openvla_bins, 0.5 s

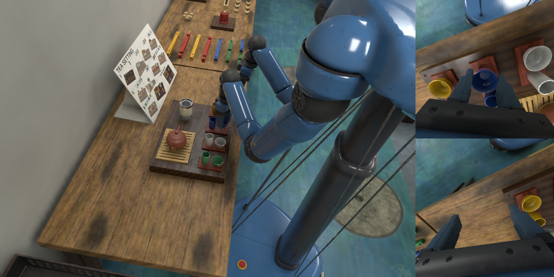R 162 -246 1386, -15 60 79, -41 68 -60, 94. L 68 -72 1294, -7 68 73, -62 54 -57, 44. Base. Camera 985, 8 -68 -73

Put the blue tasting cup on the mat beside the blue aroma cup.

128 128 128 128 128 128 255 128 132 132 127 128 128 107 128 128 128
